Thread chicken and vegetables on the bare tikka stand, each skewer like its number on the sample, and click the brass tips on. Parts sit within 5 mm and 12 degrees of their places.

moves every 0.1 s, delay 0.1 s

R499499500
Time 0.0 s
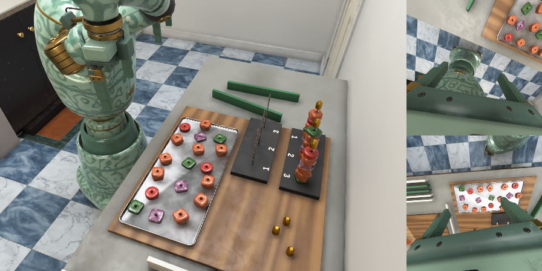C544 R451596386500600499518501598110e468573450 L465609485500600500481500402110e484567554

R499497500 L499497500
R498491501e497493500 L498491501e499496499
R498484501500500499500e495486501 L497483501500500499500e495486501
R497477501e493480501 L497477501e489473503
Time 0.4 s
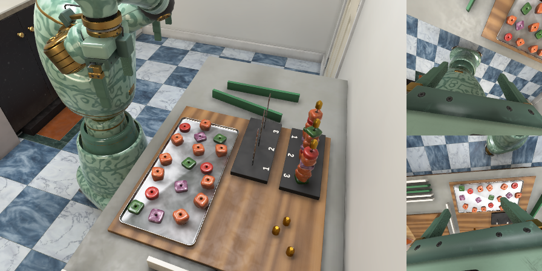C544 R451594387500600499518500598110e467571450 L465607485500600500481500402110e484566554

R497472500e491476501 L497472500e484465505
R498473500e491476501 L499473500e485467505
R500477500e493479501 L501477500e489473503
R501478500e493479501 L501478501e491475503
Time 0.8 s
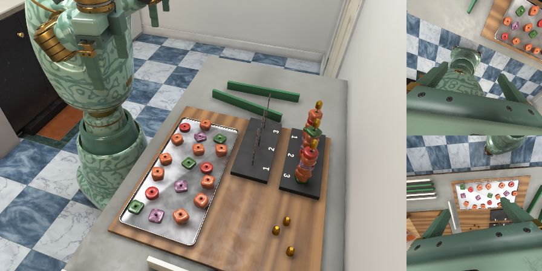C544 R450583387501600499519500598110e464562451 L464596485500600500481500402110e478554556

R500478500e494479501 L500478501e492476502
R499477501e494479501 L499477500e492476502
R500477501e494479501 L500477500e492476501
R501477500e494479500 L501478500e492476501
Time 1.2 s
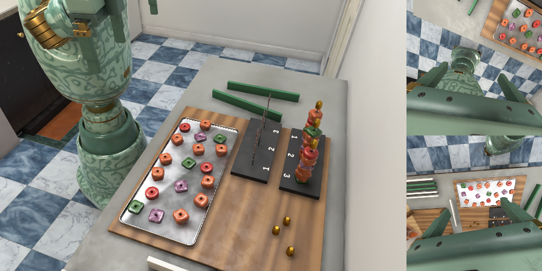C544 R450573387501600499518500598110e461553451 L464587485500600500481500402110e475543557

R501479500e494480500 L501478500e493477501
R500483500e496483500 L500482500e495480501
R501488500500500500500e498488500 L500488500500500501500e498485501
L501495500
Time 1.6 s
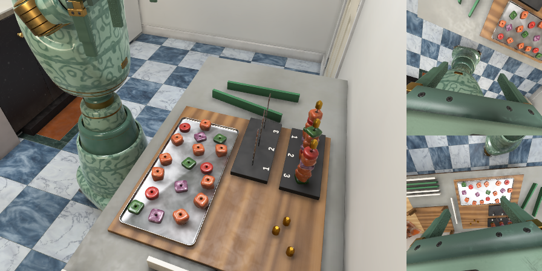C544 R451565387501600499518500598110e459545451 L465578485500600500481500402110e472534557

hold
hold
hold
hold
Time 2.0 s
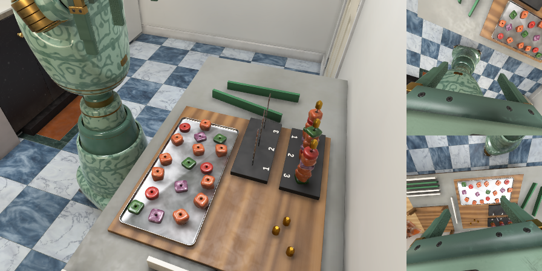C544 R452565386501600499518500598110e459544451 L465578485499600500481500402110e472532557

B500499501
B498495507
B496487517
B493478528
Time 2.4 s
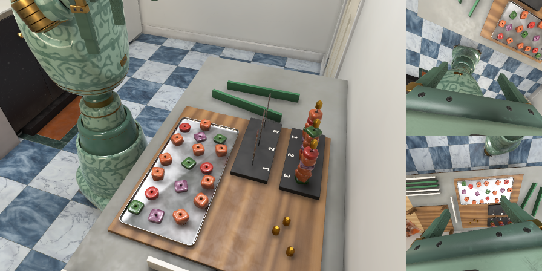C544 R453565386501600499517501599110e459543451 L465578485499600499482499402110e471532557

B491470539
B489464547
B488460552
B487458555
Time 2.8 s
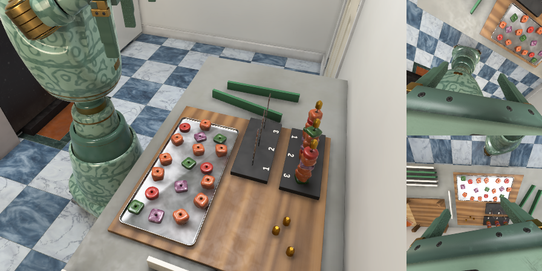C544 R461565383501600500506500600110e460543448 L462578482499600499494499400110e461532555

B488458555
B489460553
B490465547
B491470539
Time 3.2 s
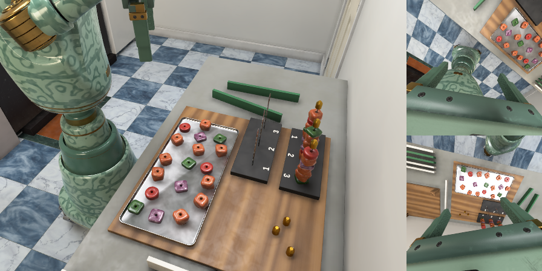C544 R473565380501600500490500600110e462543445 L459578478500600499510500400110e447532550

B493478529
B495486518
hold
hold
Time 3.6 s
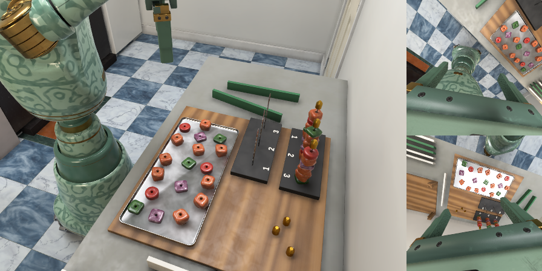C544 R480565379501600500483500598110e464543443 L458578476500600500517500401110e439532547

hold
hold
hold
hold
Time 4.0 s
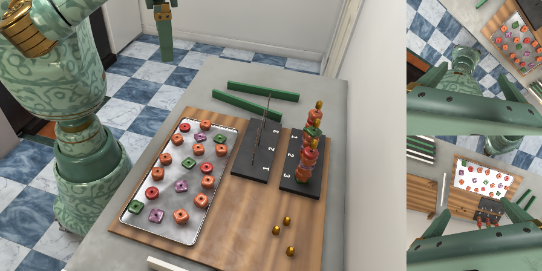C544 R480565380501600500483500598110e464543443 L458578477500600499517499401110e439532547

hold
hold
R499500499
R497500497499499501500
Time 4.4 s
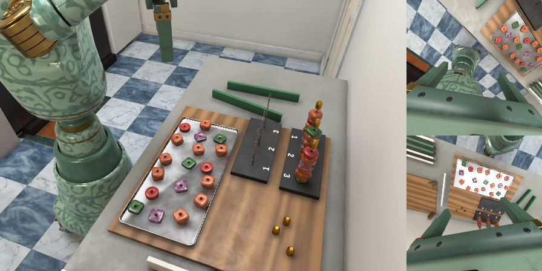C544 R479565380501600500483500598110e464543443 L458578477500600499517499401110e439532547

R494501494497497503500
R491502490495496506500
R487503486494494508500
R484503482492493511500
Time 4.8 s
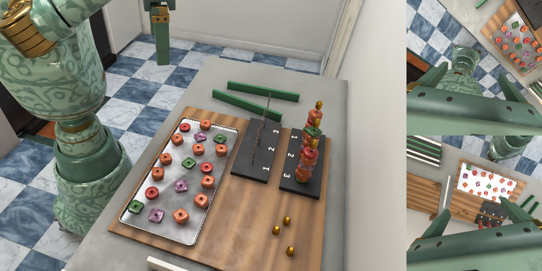C544 R477566377495600495478504598110e465545442 L458578477500600499517499401110e439532547

R480502479491491513500
R477500476489489516500
R474496473488488519500
R472492471488487523500e511527492
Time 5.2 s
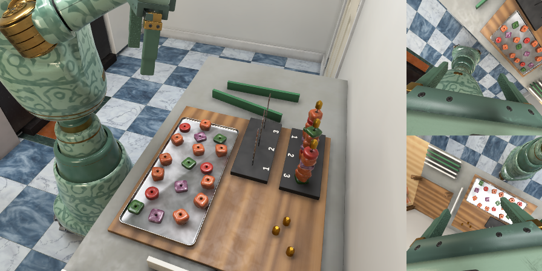C544 R468566368477595480463511592110e468550440 L458578477500600499517499401110e439532547

R470486470488486527500e511530490
R470480470487485531500e511532488
R470471472488485535500e509534489
R473463476488486539500e508538488
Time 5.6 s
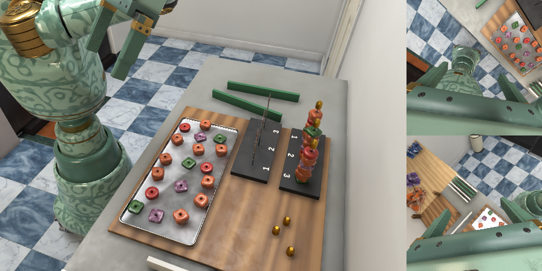C544 R456560355449575457442506581110e472562436 L458578477500600499517499401110e439532547

R479454480489487544500e506541487
R487446486489488548500e504544486
R497439494490491552500e502545484
R510434504491495556500e499547482
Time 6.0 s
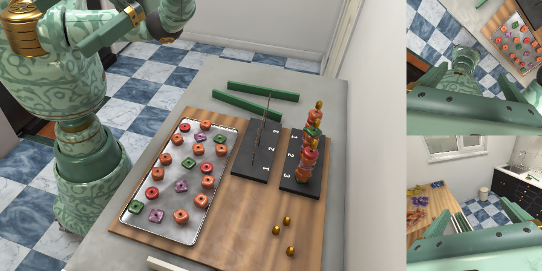C544 R449540348425525438433476570110e474577431 L458578477500600499517499401110e439532547

R526432516490499560500e495549480
R542434529489504563500e491551478
R558442543487511566500e487553474
R571453559484521568500e481554466
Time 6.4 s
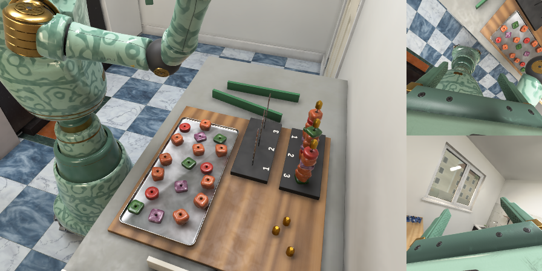C544 R461513357434453441473441576110e473596423 L458578477500600499517499401110e439532547

R574470574478533565500e474553452
R556489577472540551500e467544438
R525502566469535530500e464528430
R497507552470522512500e463511427
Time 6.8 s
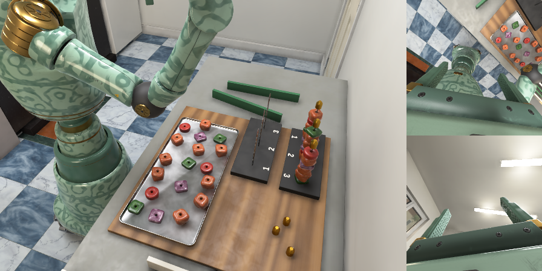C544 R488503385478404486552476582110e463616406 L458578477500600499517499401110e439532547

R482510542471507504500e462499429
R479513536473494503500e460489432
R484515533475487507500e459480437
R493517534476487511500e460471442
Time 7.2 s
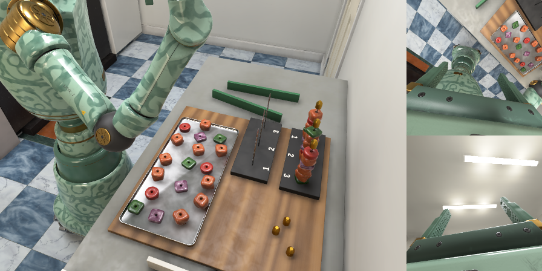C544 R482508402486404525558513581110e448618378 L458578477499600499517499401110e439532547

R503520539476495513500e463462450
R513525544473508512500e465455457
R522533545469522508500e467450464
R530542541464532502500e470447471
